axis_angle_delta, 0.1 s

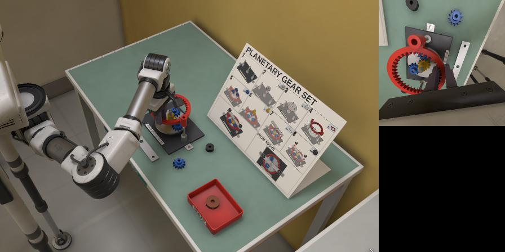R 615 -91 965, 0 0 -100, -84 -55 0, 16. Base. Camera 311 -909 1932, 29 59 -76, 90 -44 0

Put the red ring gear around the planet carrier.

position: 0.0 0.0 -0.3; rotation: 0.54 -0.84 0.05 0.3; gripper: 0.0
